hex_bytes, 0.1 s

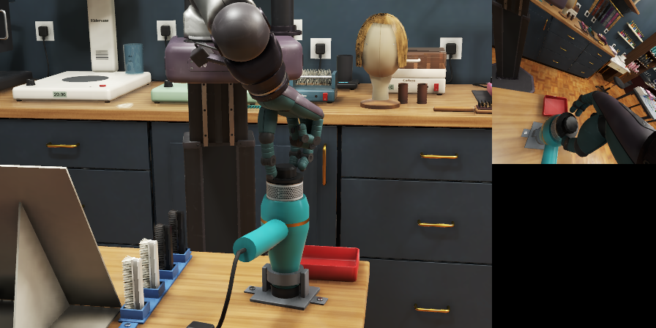R 53 283 1086, 0 100 0, 65 0 76, 48, tips 15 16 124, 24 78 125, 7 78 125, -10 40 61, -22 40 55. Base. Camera 497, 0 25 97, 100 2 0

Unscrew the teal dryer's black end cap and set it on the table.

8058007FF805804A6D8358008008008008008008008008008008068148027F9814800800800
